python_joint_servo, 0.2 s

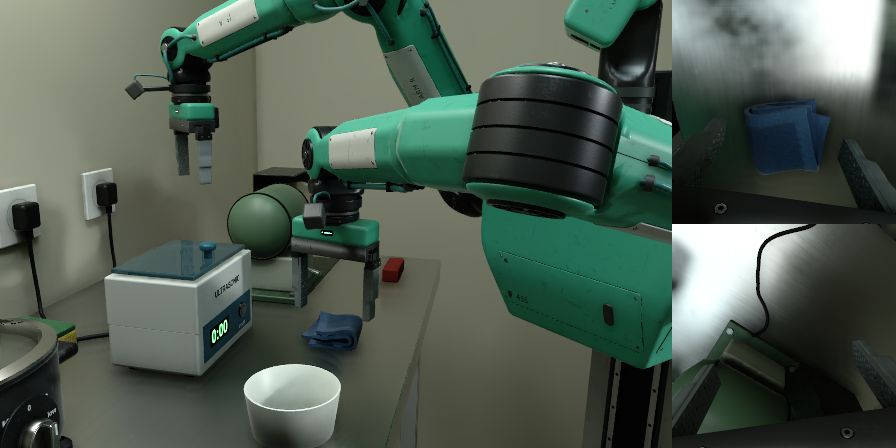R joints 140 -11 118 98 42 74 113, 491 -518 204, 0 0 -100, 0 -100 0, 110. L joints 106 -3 -95 98 -75 82 -48, 415 -160 60, 1 -1 -100, 53 -85 1, 94. Torso joints 544. Camera 820 517 351, -50 -84 -22, -86 51 1
right.servo_j([2.440, -0.192, 2.058, 1.704, 0.727, 1.296, 1.974])
right.gripper.move(0.110)
left.servo_j([1.854, -0.056, -1.652, 1.716, -1.313, 1.433, -0.837])
left.gripper.move(0.094)
torso.move(0.544)

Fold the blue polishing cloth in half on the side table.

left.servo_j([1.856, -0.060, -1.654, 1.709, -1.311, 1.432, -0.813])
